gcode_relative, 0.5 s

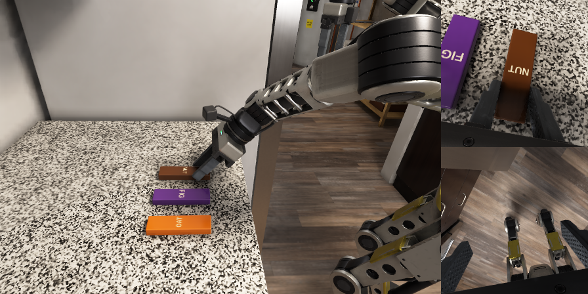R 401 37 241, 0 0 -100, 0 -100 0, 110. L 470 500 22, 46 45 -77, 70 -71 0, 35. Camera 78 877 416, 56 -64 -52, -74 -67 3

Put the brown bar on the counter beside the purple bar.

T2 G91 G1 X0.0 Y-0.1 Z-2.3 A0.0 B0.0 C0.3 S65.9
